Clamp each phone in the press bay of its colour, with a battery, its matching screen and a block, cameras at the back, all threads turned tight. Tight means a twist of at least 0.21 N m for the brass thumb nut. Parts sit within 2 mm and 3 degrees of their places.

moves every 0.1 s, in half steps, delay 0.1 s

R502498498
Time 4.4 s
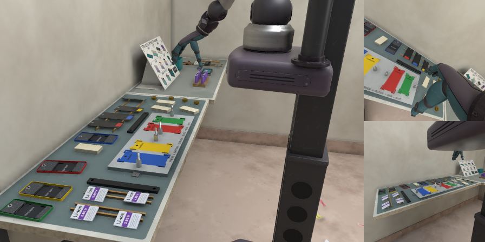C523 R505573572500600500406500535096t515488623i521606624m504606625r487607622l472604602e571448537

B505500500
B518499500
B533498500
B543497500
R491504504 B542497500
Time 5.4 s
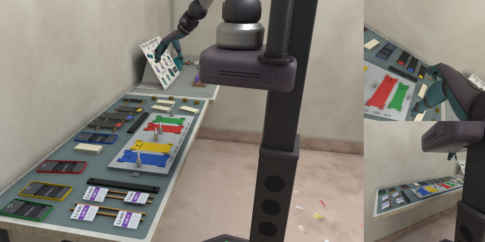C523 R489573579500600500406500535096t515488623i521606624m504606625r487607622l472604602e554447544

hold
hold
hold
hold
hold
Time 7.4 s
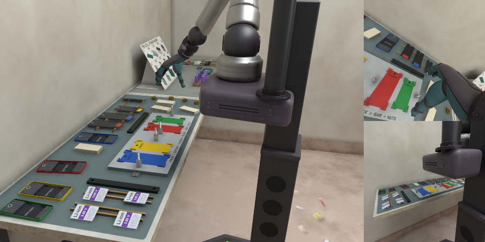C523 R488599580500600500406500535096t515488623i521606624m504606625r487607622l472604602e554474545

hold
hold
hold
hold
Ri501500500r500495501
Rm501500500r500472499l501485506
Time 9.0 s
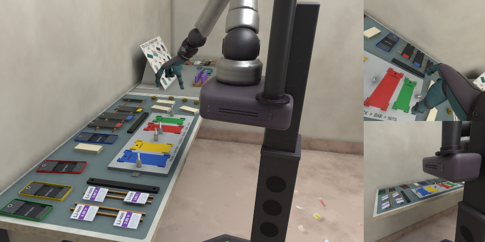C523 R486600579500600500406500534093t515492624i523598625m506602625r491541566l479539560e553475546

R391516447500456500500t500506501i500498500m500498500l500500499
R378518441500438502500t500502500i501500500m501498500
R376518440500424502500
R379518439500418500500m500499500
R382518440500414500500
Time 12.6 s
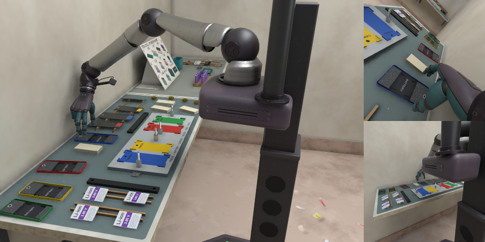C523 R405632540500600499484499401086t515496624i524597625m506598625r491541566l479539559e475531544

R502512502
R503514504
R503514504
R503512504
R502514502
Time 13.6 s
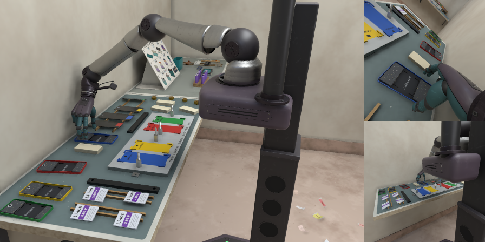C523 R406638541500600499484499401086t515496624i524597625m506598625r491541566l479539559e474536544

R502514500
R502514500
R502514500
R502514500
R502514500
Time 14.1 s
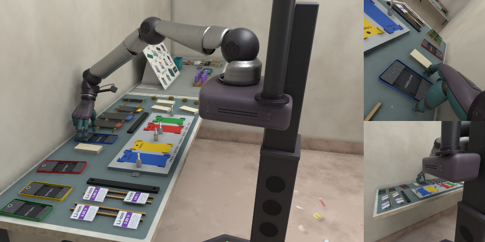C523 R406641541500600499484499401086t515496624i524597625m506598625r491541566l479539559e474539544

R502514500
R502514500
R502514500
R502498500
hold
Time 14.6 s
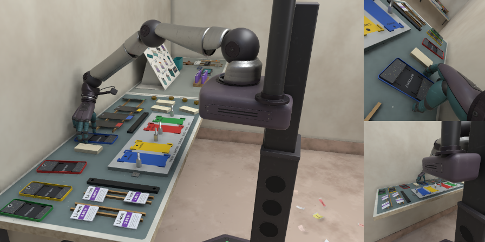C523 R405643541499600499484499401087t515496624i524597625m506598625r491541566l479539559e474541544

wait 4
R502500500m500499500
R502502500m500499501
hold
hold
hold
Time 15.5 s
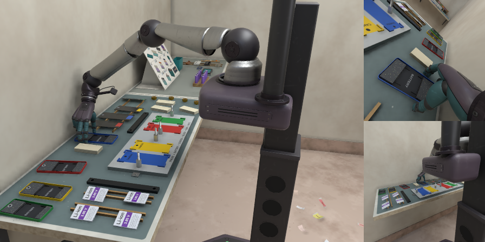C523 R405643541500600499484499401086t515496624i524597625m506597626r491541566l479539559e474541544

Rt500506500i500495500m500495500
hold
Rt500505500i500495500
Rt500506500i500495500m500495500
Rt500507500i500495500
Ri500495500m500495500
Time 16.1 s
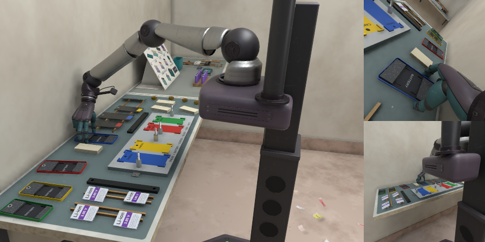C523 R405643541500600499484499401078t515501624i524591625m507595625r491541566l479539559e474541544

Rt500502500i499500500m500495500
Rm500495500
Rm500495500
Rm500495500
Rm500495500
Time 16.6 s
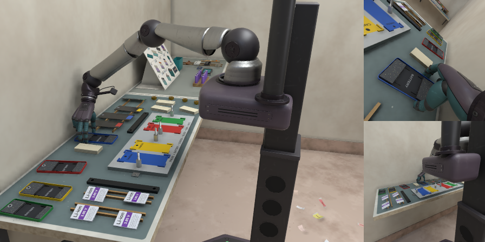C523 R405643541500600499484499401074t515502624i523590625m507590625r491541566l479539559e474541544

Rm500499500
Rt500510501i500496500m500497500
Rt500516500i500493500m500494500r499500497l500500498
Rt501522500i500491501m500491500l501500497
Rr500500497
Ri499490500m499490499r500500497l501501497
Rt501520499
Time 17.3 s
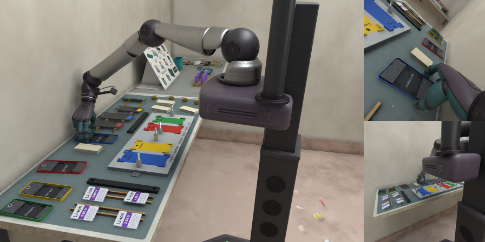C523 R405643541500600499484499401070t515504624i523589626m506589625r490540561l479539555e474540544

Rr500500497l500500498
Ri500490500r500501497l500500498
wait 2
R502500500r500501498l500501498
R504494499
R507476494
R516458489r499501499l500501499
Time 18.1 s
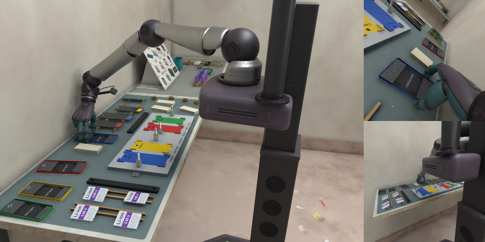C523 R405643541500600499484499401070t515504624i524589625m506589625r490542557l478541551e474540544

R538442468
R568438443
R594446420500502500500
R614460406
R622474398500504500500
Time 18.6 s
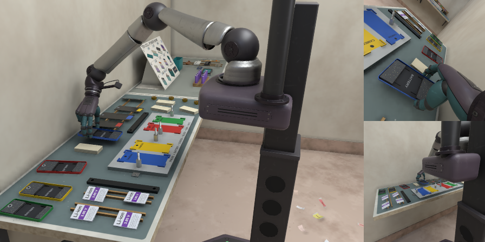C523 R415633532499600499483499401070t515504624i524589625m506589625r490543556l478541551e480518546

R628486397
R630492394500504498500e541430502
R630498394e537444503
R628502395498504498500e534460505
R624508397
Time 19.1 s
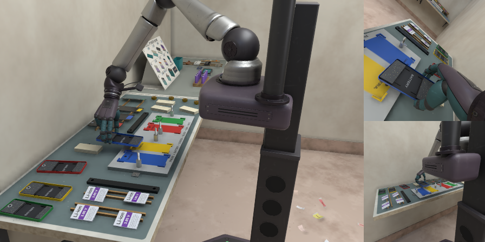C523 R439631512499600500481500402070t515504624i524589625m506589625r490543556l478541551e489504548

R612512408
R594516422
R565520446
R539520470
R518516486500502500500
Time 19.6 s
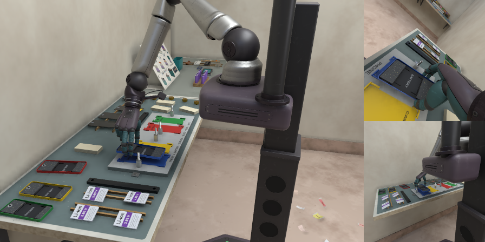C523 R458634497500600499479499402070t515504624i524589625m506589625r490543556l478541551e492505551

hold
hold
hold
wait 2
Ri499490500m501491500
hold
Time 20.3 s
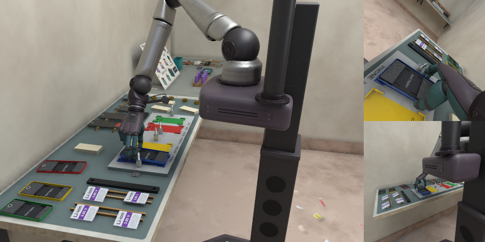C523 R459636496500600499479499402070t515504624i524589625m506589625r490543556l478541551e492506552

hold
R502500500
R500504500
R500510500
R500514498500498500500
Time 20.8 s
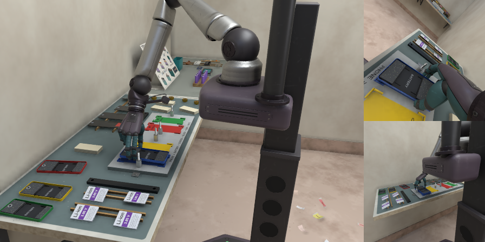C523 R459636496500600499479499402070t515504624i523589625m507589625r490543556l478541551e492507552

R500514498
R500514498
R502510500
R502508500
hold
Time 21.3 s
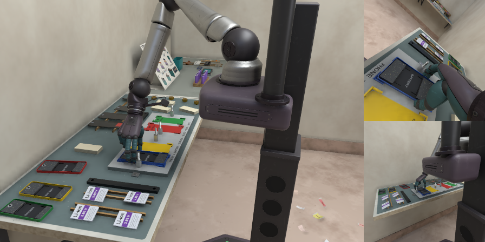C523 R459639495500600499479499402070t515504624i523589625m507589626r490543556l478541551e491510553

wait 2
Rt501510500i499495500m500495499
Rt499500500i500500501m500499500
Rt500498500i500502500m500502500
Rt500496500i500504500m500504500
Rt500495500i500505499m500506500r500499502l500499501
Ri500504500m499506500r500499504l501497503
Rt500499500m499505500l501498505
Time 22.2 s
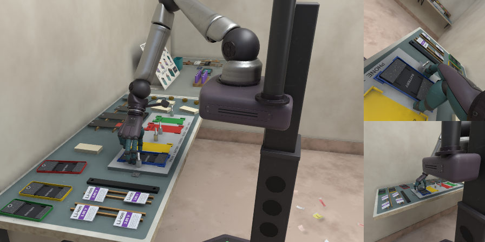C523 R459639495500600499479499402081t515498624i523594625m507593625r490542557l478541551e491510553

Rm499504500r500499506
R502488500
R502468500m500501500r500499505l500500502
R502440500m500499500r500500502
R502412500m500498500r500500502l500500502
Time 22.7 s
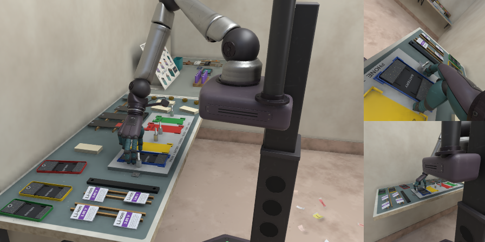C523 R459637495500600499479499402084t515498624i523595626m506598625r490540565l478539557e492506552

R502408500m500498500e530410459
R502424500l501500502e525426462
R502450500e515452473
R502474500e509476486
Re503490495
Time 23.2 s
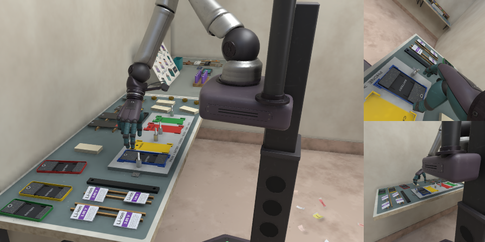C523 R459623495500600499479499402083t515498624i523595626m506596625r490540566l479539559e497493546

R502496500
hold
hold
hold
R487500484t500506500i500496500m500495500
R467500468
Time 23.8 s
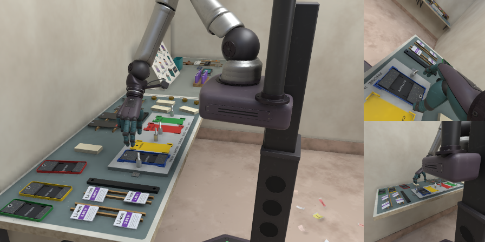C523 R459622495500600499479499402082t515498624i523595626m506596625r490540566l479539559e496493546

R439498441t500505500i500496500m500495500
R414498419502502500500t500503500i500499500m500498500
R396498401t500510500i500496500m500495500r500500498l500500499
R388498390t500501500i500498500m500499500r500499500l500500501
R383500387t500498500r500499500l500500501
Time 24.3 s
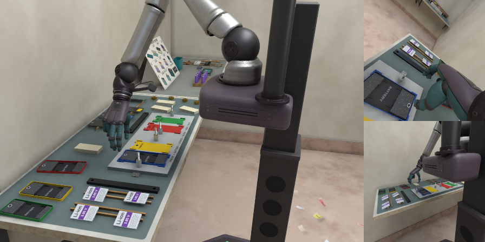C523 R447622485500600500479500402068t515507624i523590626m506589625r490540566l479539559e487495538

R383500385498502502500r500500501
R381498387e430532394
R383498387498504502500e435536389
R383498385e440540386
R383500385500504500500
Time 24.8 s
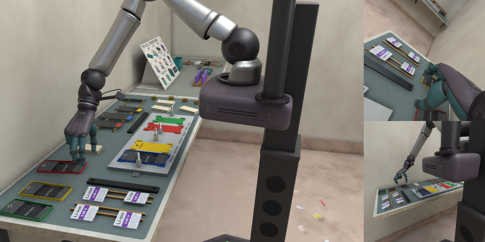C523 R424622462500600499478499403069t515505624i523589626m506589625r490540566l478539560e472500518

R383502387
R383508387
R386520389500502502500
R391532394
R411550414
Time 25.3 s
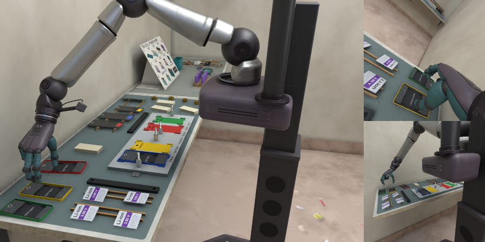C523 R398624438501600500476500403069t515505624i523589626m506589625r490540566l478539560e461517491

R434562436
R462560465
R482546483
hold
hold
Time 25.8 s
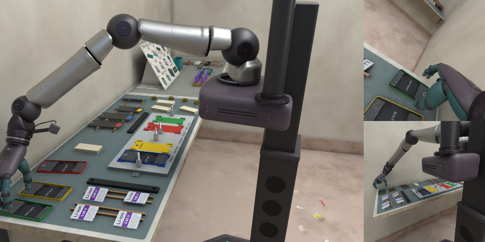C523 R387635427501600500476500403069t515505624i523589626m506589625r490540566l478539560e458533482

hold
hold
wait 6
R503498504
hold
hold
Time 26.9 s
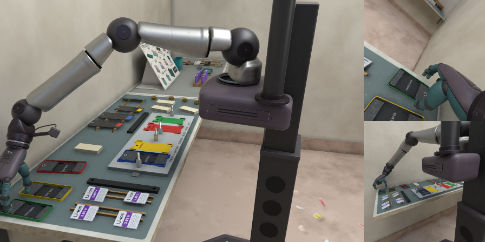C523 R387636427500600500476500403069t515505624i523589626m506589625r490540566l478539560e458534483

hold
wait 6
R502516502
R503534504498502500500
R503542504
R503536504
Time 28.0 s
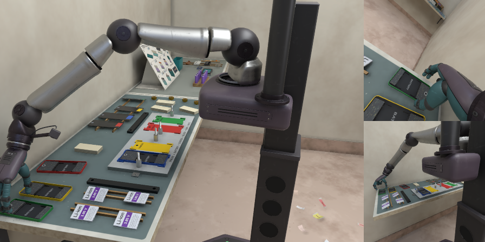C523 R387639427500600499475500403069t515505624i523589626m506589625r490540566l478539560e457537483

R502524502
R502514502
hold
hold
hold
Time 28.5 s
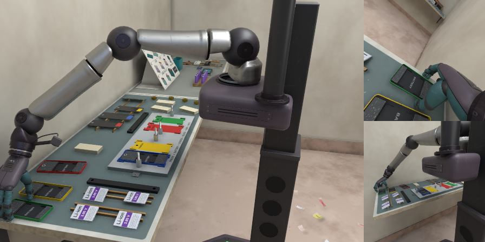C523 R387643428500600499475499403070t515504624i523589626m506589625r490540566l478539560e457540483

Rt500506500i500496500m500495500
hold
Ri500496500
R504504501t500506500i500496500m500495500
Rt500506500i500496500m500495500
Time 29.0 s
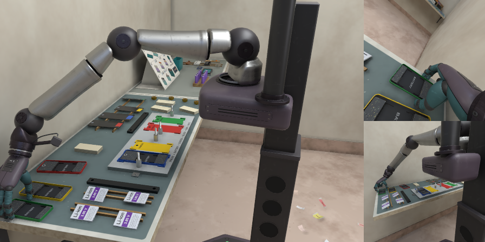C523 R386643428500600499475499403064t515506624i523584626m506585625r490540566l478539560e457540482

Ri500496500m500495500
Rt500501500i500495500m500495500
Rt500502500i501500500m501500500
Rt500509500i500498500m500498500r500500499l501500499
Rt500517499i500495499m500495499r500500497l501500497
Rt500521499i499492499m500492499
Rr500500497l501500497
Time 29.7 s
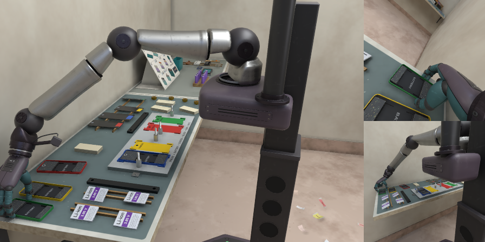C523 R387643428500600499474499403059t515508624i524582625m506582625r490540564l479539558e457540483

Rt501521498i499491499m500491498r500500497l501500497
Rr500500497
Rr500500497l500500498
Rr500501497l500500498
hold
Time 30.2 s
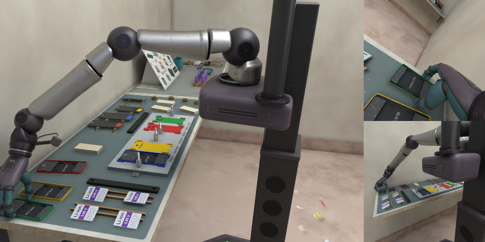C523 R386643428500600500475500403058t515508624i523581625m507581625r490540560l479539554e457540482

Rm499491499r500501498l500501498
R504502501
R504494501
R504474501r500501499l500501499
R507448503
R511412512
R520388529t501520498r499501499l500501499
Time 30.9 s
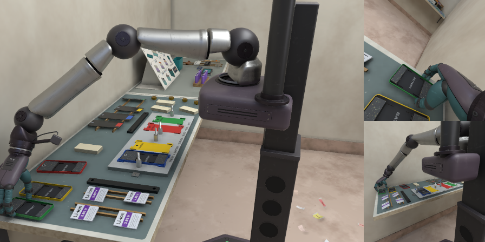C523 R387639428500600499475499403058t515509624i523582625m506582625r490542557l478541551e458534484

R539386561e522374551
R560400594e533370573
R576428623
R587452639
R593472646500498500500
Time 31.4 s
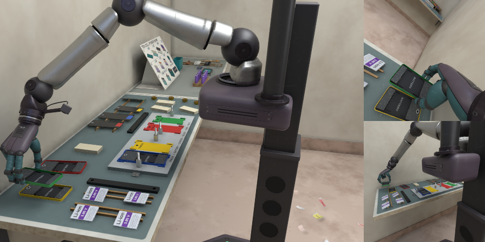C523 R396620443499600499475499403058t515509624i523582625m506582625r490542556l478542551e463510499

R595484648
R595492648
R596496650e556458603
R596498650
R596500650
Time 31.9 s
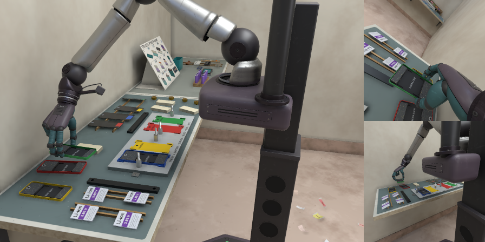C523 R413618472499600499475499403058t515509624i523581625m506582625r490542556l478542551e474500521

R596500650500498498500
R593498648
R593500648
R593498648e569482570
R593500648e570484563
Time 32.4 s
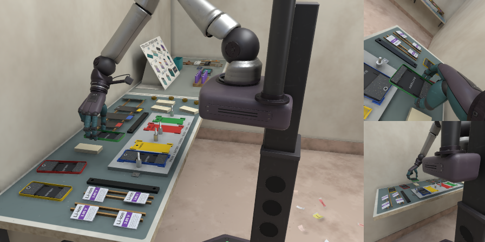C523 R431618501499600499476498403058t515509624i523581625m506582625r490542556l478542551e488495539

R595500648e569488557
R596500650500498500500
R595500648
R596500650
R593500648
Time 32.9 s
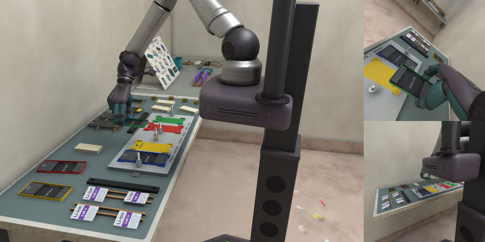C523 R449618530499600498477498403058t515509624i523581625m506581625r490542556l478542551e502494551

R593500648502498498500e555510542
R593502648e551514541
R593506646e547524541
R593516646e544536546
R590534643e539554551
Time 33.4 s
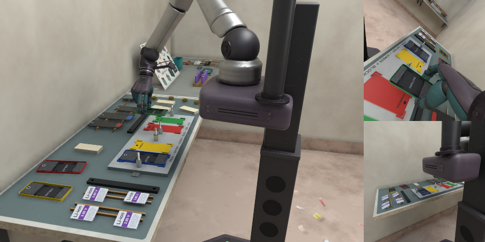C523 R467618560499600499478499403058t515509624i523581625m506581625r490542556l478542551e513497560

R584550634e533568554
R568572605e523580552
R549584572e509584545
R528576539
R514556518
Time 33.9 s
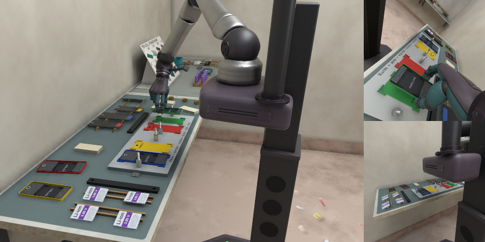C523 R480630582500600498478498403058t515509624i523581625m506581625r490542556l478542551e517512569

R505530505
hold
hold
hold
hold
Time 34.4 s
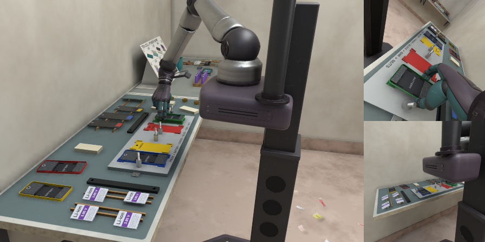C523 R481636584500600499478499403058t515509624i523581625m506581625r490542556l478542551e517515570

hold
hold
hold
hold
R499500494
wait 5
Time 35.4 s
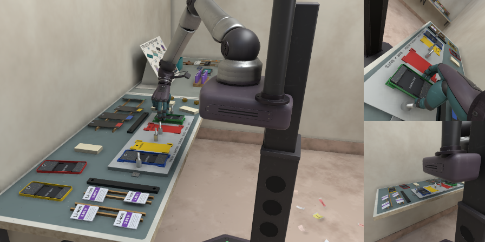C523 R481636583500600499478499403058t515509624i523581625m506581625r490542556l478542551e517515570

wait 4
R502500498
R500504498
R497510496500498500500
R497512496
R497512496
R498510498
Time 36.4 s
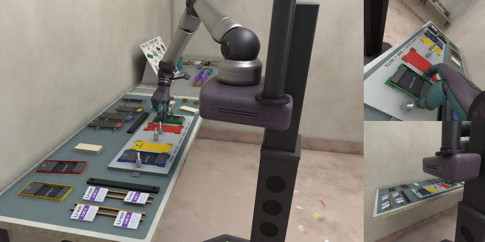C523 R481638583500600499478499402058t515509624i523581625m506581625r490542556l478542551e516516571

R500508498
hold
hold
hold
Rt500511499i500495500m500495499
Rt500501500i500499500m500499500
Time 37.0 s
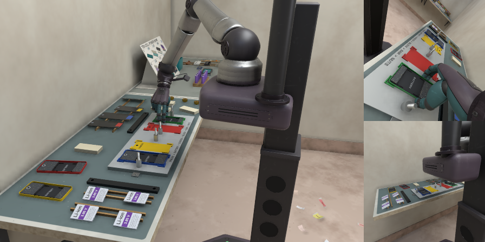C523 R480639583500600499479499402058t515509624i523582625m506582625r490542556l478542551e516517571

Rt500498500i500502500m500502500
Rt500496500i500504500m500504500
Rt500495500i500507500m500508500r500499502l500499501
Rm500508500r500500504l500498504
Rr500499503l501497504
Rm501504500r500499506l501499505
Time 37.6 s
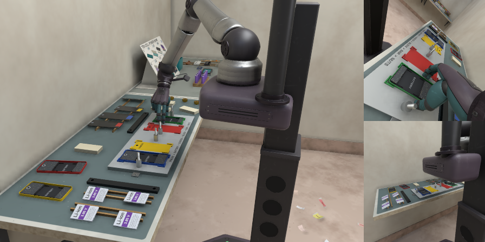C523 R480639583500600499479499402072t515503624i523589625m506590625r490542559l478540553e516517571

R502490498
R502470498r500499505l501500503
R502442498t500501500m500499500r500500502
R500414500t500502500m500497500r500500502l500500502
R502406498
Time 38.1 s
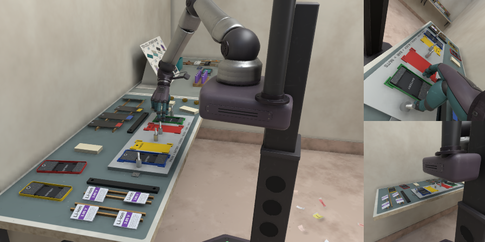C523 R480634583500600499479499402073t515502624i523589625m507592625r490540565l479539558e517512569

R502420498l500500501
R502446498
hold
hold
hold
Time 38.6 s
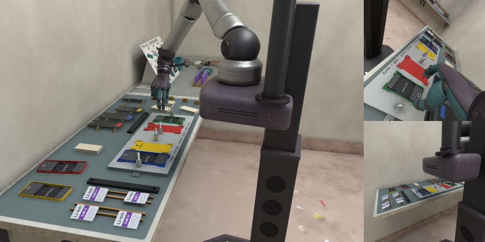C523 R480622583500600499479499402071t515504624i523589625m507590625r490540566l478539559e519505566

R502496498
hold
hold
R487498478t500497500i500504500m500504500
R472498455
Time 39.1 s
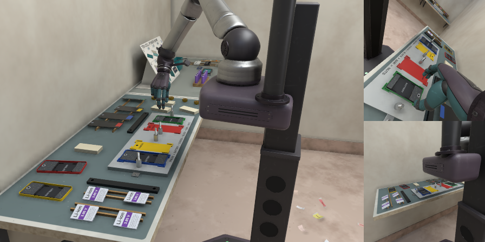C523 R480622583500600499478499402072t515503624i523590625m507590625r490540566l478539559e519504566

R449498421
R429498392e457474468
R417498370e447472462
R410498359e442474457
R407498356e442480457
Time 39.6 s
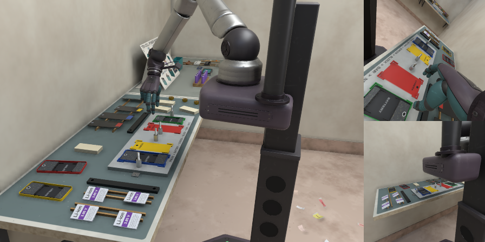C523 R467622563500600499479499402077t515501624i523593625m507593625r490540566l478539559e511500560

R407498354e440484455
R407498354e438490455
R407498352500498502500e435494452
R407498354e433500450
R407498354e430504445
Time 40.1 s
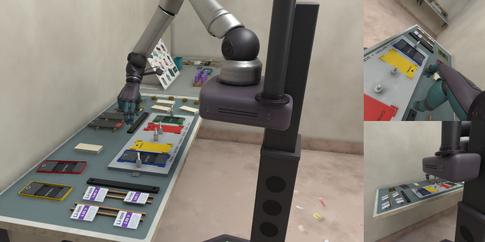C523 R448622535500600499479499402077t515501624i523593625m507593625r490540566l478539559e499497551

R407498354e427508441
R407498352
R407498354
R405496354
R405496354
